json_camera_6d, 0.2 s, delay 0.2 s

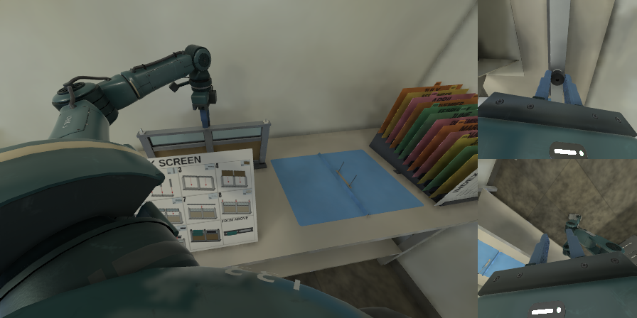R 442 300 81, 0 75 67, -42 61 -68, 34. L -121 -137 636, -1 74 67, 3 -67 74, 24. Base. Head 41 42. Camera 568, 0 -74 -67
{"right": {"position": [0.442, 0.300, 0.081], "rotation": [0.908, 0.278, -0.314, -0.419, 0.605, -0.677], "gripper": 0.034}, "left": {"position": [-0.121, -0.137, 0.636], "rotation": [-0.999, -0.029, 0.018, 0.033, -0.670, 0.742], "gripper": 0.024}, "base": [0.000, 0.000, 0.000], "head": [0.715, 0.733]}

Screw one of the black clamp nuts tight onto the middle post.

{"right": {"position": [0.442, 0.300, 0.081], "rotation": [0.908, 0.278, -0.314, -0.419, 0.605, -0.677], "gripper": 0.034}, "left": {"position": [-0.121, -0.136, 0.637], "rotation": [-0.912, -0.281, 0.298, 0.410, -0.611, 0.677], "gripper": 0.018}, "base": [0.000, 0.000, 0.000], "head": [0.714, 0.733]}
